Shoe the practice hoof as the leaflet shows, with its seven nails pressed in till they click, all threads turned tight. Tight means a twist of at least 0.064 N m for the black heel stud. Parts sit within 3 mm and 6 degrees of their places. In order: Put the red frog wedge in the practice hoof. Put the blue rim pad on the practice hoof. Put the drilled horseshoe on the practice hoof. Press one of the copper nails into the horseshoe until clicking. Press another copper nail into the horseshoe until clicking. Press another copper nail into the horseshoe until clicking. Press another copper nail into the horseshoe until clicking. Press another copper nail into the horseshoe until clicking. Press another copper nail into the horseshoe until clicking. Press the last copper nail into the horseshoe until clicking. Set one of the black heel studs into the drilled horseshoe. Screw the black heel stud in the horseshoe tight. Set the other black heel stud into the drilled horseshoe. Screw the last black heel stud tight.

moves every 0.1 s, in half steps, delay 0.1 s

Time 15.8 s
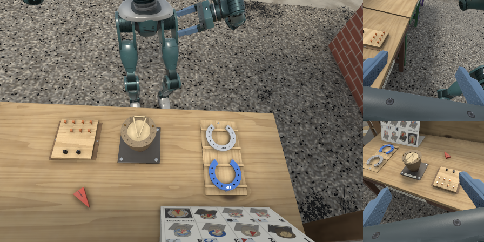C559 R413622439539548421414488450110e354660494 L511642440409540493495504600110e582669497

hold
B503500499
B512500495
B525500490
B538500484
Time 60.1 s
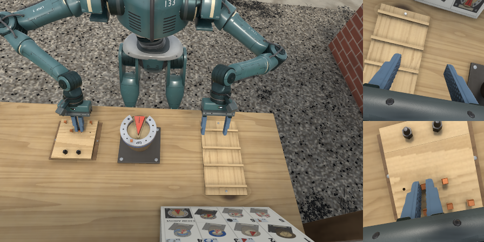C559 R420719362502591459400500496008e359653429 L549683345502585447400499496070e606654419

hold
hold
hold
R500478500
R502456499
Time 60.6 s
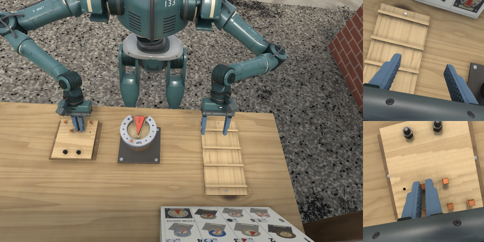C559 R420717362502591459400500496008e359653429 L549683345502585447400499496070e606654419

R517434493e504480483
R536426487e513484464
R556422478503502501500
R571426474
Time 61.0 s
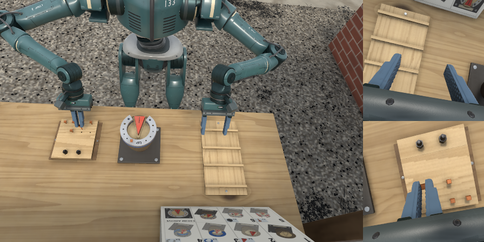C559 R426703360501591459400499496008e362650422 L548683345502585447400500496070e606654419

R580430468502500504500
R584436468
R588440466501500502500
R590444466
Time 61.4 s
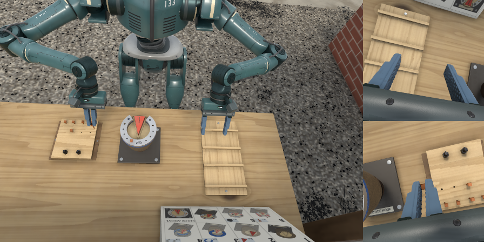C559 R443689353499592460400497497008e375650404 L548682345502585447400500496070e606654419

R591450463501500502500
R593456462
R592470465501502502500
R584486468
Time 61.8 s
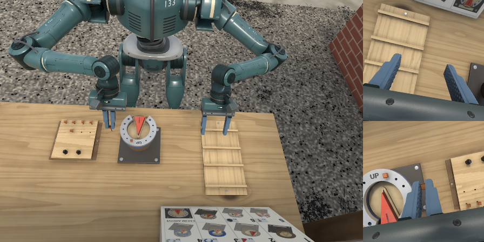C559 R462680346498592461400496497008e394647390 L549683345502585447400500496070e606654419

R561508476501500502500
R535522485
R513520494
hold
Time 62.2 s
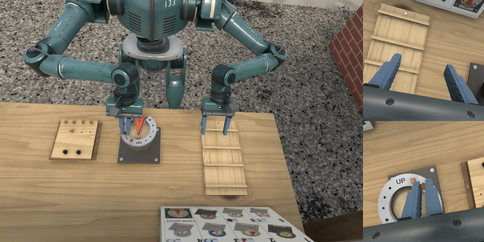C559 R471683342497592462400495497008e403648386 L548683345502585447400499496070e606654419

R500500500
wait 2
R500502500
R500506500
R500510500
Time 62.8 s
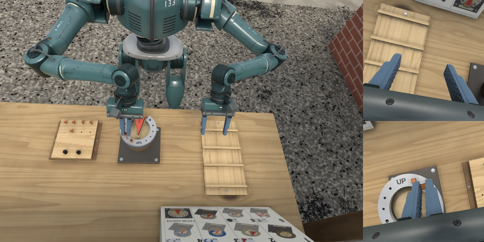C559 R471683342497592462400495497008e403648386 L548683345502585447400499496070e606654419

R500510500
R500512500
R500512500
R500512500
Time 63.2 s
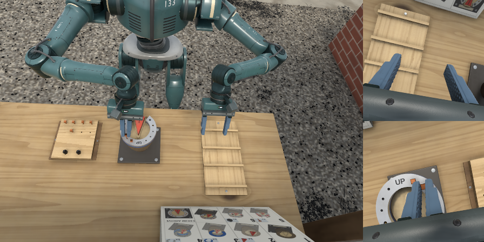C559 R471686342497592462400495497008e403649387 L549683345502585447400499496070e606654419

R500512500
R501514502
R501514502
R500514500
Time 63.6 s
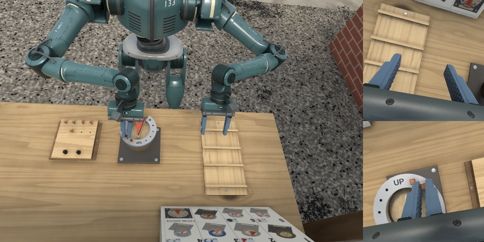C559 R471688342497592461400495497008e402650387 L549683345502585447400499496070e606654419

R498514501
R498516501
R498518501
R498520501
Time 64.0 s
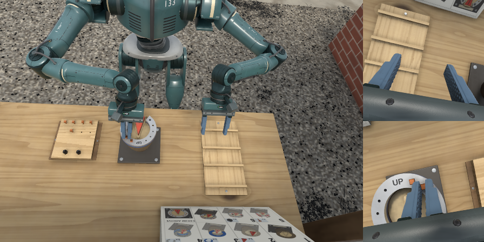C559 R471690342497592461400496497008e402651387 L549682345502585447400499496070e606654419

R498522501e498500501
R498522501e498500501
R497522499
R497528499
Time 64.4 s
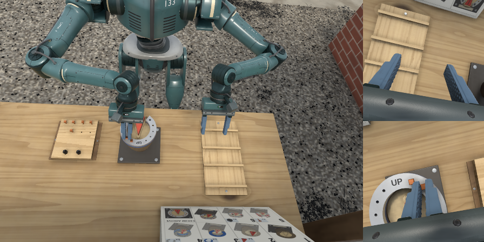C559 R471691343498592460400496497008e402651387 L548682346502585447400499496070e606654419

R499502498503500501500
hold
hold
hold
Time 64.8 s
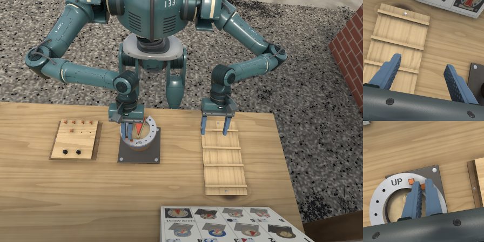C559 R472691343498592461400496497008e402651387 L549683345502585447400499496070e606654419

hold
hold
R499500498500500500500
hold
hold
hold
R500500500
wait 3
R500500500500500500510
R500500500500500500507
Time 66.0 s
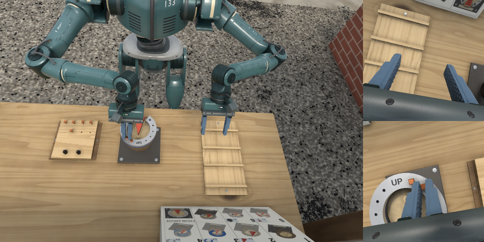C559 R472691343498592461400497497008e401651387 L548682345502585447400499496070e606654419

hold
hold
R500496500
R496476502501500502500
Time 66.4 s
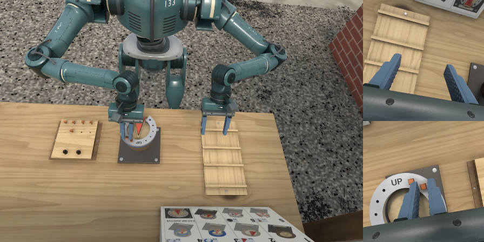C559 R471691343498592461400497497015e401651387 L548682345502585447400499496070e606654419

R486460504501500502507
R459462511
R431482521
R408502529
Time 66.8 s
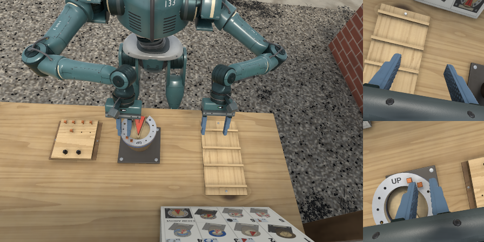C559 R466684344497592461400496497022e395648390 L549683345502585447400499496070e606654419

R397522534499500498500
R395534534
R394540532
R398544531501500497500
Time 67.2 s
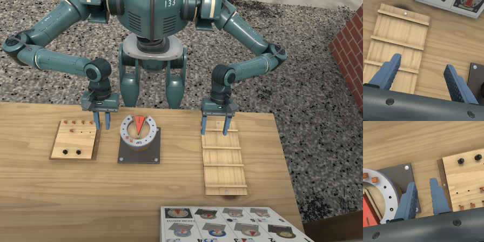C559 R445689351498592460400497497022e375650404 L548682345502585447400499496070e606654419

R401550532
R402556531499500498500
R406562530
R416568527
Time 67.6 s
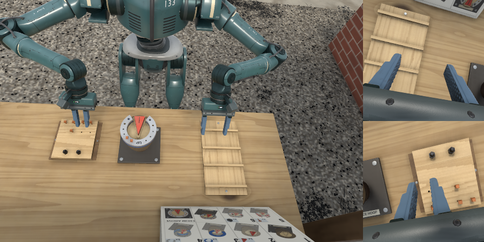C559 R424699357500592460400498497022e361649424 L548683345501585447400499496070e606654419

R429568522
R452558514499500498500
R473544509
R491524504
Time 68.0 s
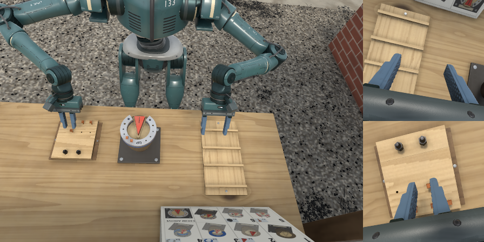C559 R412712361501591460400499497022e356648434 L548682345502585447400499496070e606654419

hold
hold
R500500500
R500502500
R500512500
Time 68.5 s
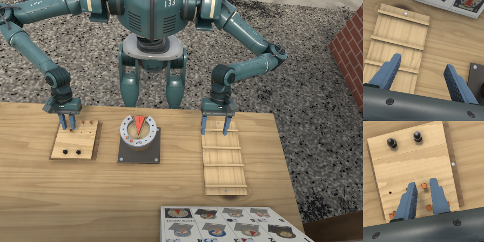C559 R411714361501591460400499497022e356648434 L548683345502585447400499496070e606654419

R500520500
R500522500
R500518500
hold
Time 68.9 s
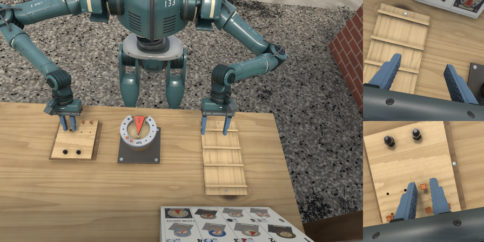C559 R411718361501591460400499497022e357650433 L548683345502585447400499496070e606654419

R500504500498500501500
R500500500498500501478
hold
hold
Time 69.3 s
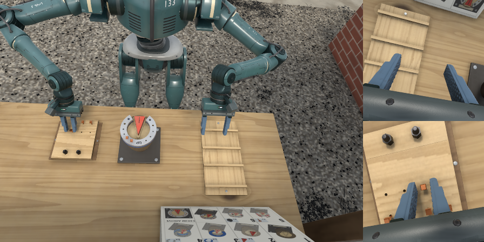C559 R411719361500591459400499497017e357650433 L548683345502585447400499496070e606654419

hold
hold
hold
R500478500
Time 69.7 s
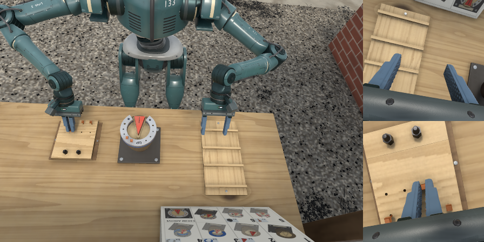C559 R411719361501591459400499497008e357650433 L548683345502585447400499496070e606654419

R504456498
R524438494e502482484
R545434489e513494464
R568434481e527506441
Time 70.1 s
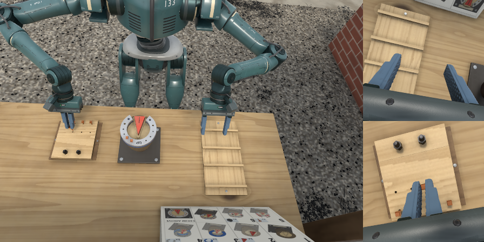C559 R415707360500591459400499497008e358648430 L548682345502585447400499496070e606654419

R582438478498500501500
R589440475
R592442476499500503500
R594446475
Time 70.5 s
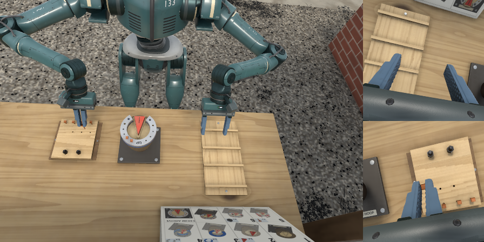C559 R433695355499591458400498497008e367650414 L548683345502585447400500496070e606654419

R596448474
R596452474498500501500
R596456474e583482425
R594464475498502501500e583480434
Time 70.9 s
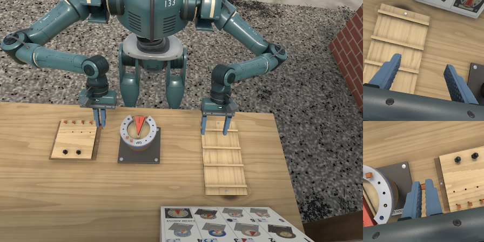C559 R453685350498590457400497497008e383649397 L548683345502585447400500496070e606654419

R588474477498500501500e581486445
R568492481498500501500e565498463
R543506488498500501500
R519508494
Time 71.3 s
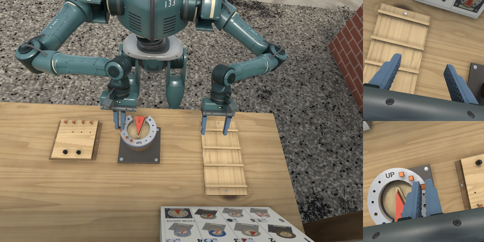C559 R467682347497590457400496498008e397648389 L549683345502585447400499496070e606654419

hold
hold
hold
R501502502
R501504502
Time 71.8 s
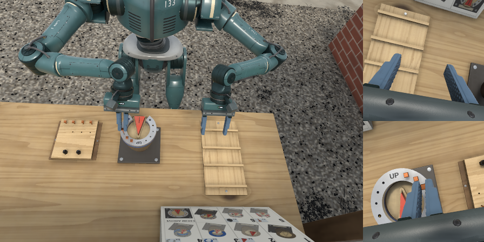C559 R468683346497590456400496497008e398648388 L548683345502585447400499496070e606654419

R500508500
R500510500
R500512500
R500512500
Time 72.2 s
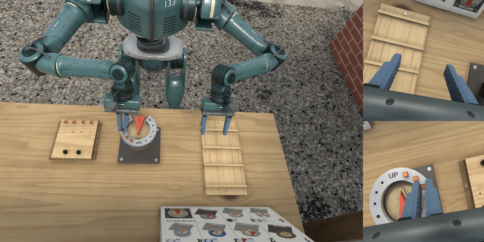C559 R468685346497590456400496497008e398649389 L548683345502585447400499496070e606654419

R500512500
R500512500
R500512500
R498514501
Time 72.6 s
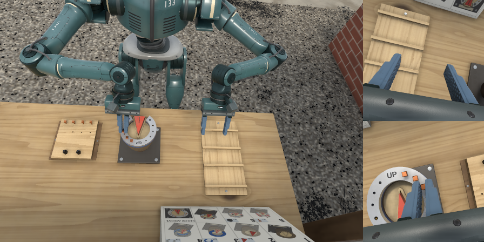C559 R468687347498590456400496497008e397650389 L549682345502585447400499496070e606654419

R498516501
R498514501
R500514500
R500518500
